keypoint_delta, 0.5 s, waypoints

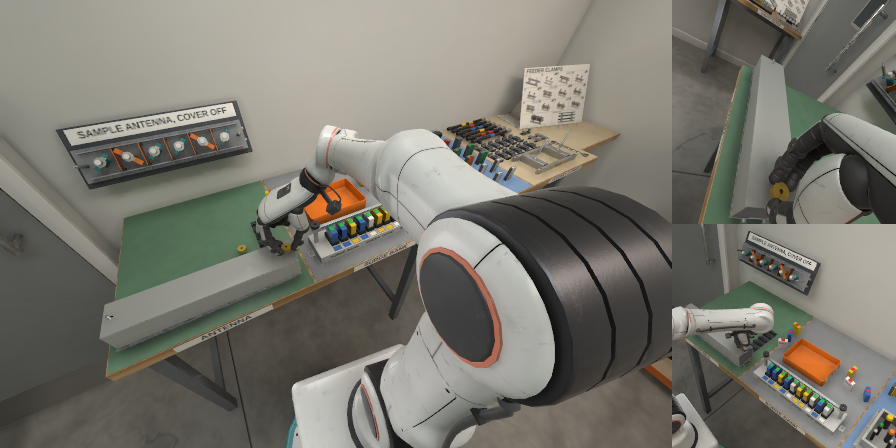R -129 506 422, 0 100 -1, -100 -1 -7, 17, tips 22 48 176, 35 85 178, 9 89 177, -14 57 91, -30 56 82. Base. Camera 611, 0 71 70, 100 0 0

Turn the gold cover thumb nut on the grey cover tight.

R501500495479500491517500521t501508498i498493498m500497499r500501492l500502494 B500500500
